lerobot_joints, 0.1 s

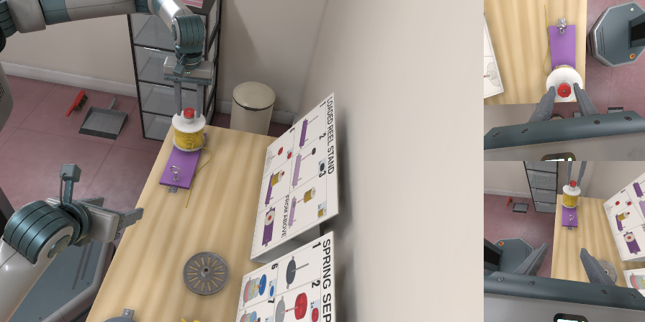R joints 32 58 -7 128 -78 87 -21, 480 -257 992, 20 67 -71, 96 -28 1, 81. L joints 89 32 -80 101 -89 99 -25, 602 135 946, 0 0 -100, -100 7 0, 46. Torso joints 636. Base. Camera 667 -726 1668, 9 68 -73, 99 -2 10
{"right_j1.pos": 31.7, "right_j2.pos": 57.9, "right_j3.pos": -6.7, "right_j4.pos": 128.0, "right_j5.pos": -78.2, "right_j6.pos": 87.4, "right_j7.pos": -21.4, "right_grip.pos": 63, "left_j1.pos": 89.2, "left_j2.pos": 31.5, "left_j3.pos": -80.2, "left_j4.pos": 101.0, "left_j5.pos": -88.8, "left_j6.pos": 99.3, "left_j7.pos": -24.6, "left_grip.pos": 36, "t1.pos": 636.2, "forward.pos": 0.0, "left.pos": 0.0, "turn_left.pos": 0.0}

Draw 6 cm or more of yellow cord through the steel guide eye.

{"right_j1.pos": 31.5, "right_j2.pos": 53.8, "right_j3.pos": -12.8, "right_j4.pos": 129.9, "right_j5.pos": -83.0, "right_j6.pos": 87.8, "right_j7.pos": -22.4, "right_grip.pos": 63, "left_j1.pos": 90.0, "left_j2.pos": 31.6, "left_j3.pos": -81.5, "left_j4.pos": 101.5, "left_j5.pos": -88.6, "left_j6.pos": 98.4, "left_j7.pos": 11.3, "left_grip.pos": 36, "t1.pos": 636.2, "forward.pos": 0.0, "left.pos": 0.1, "turn_left.pos": 0.0}
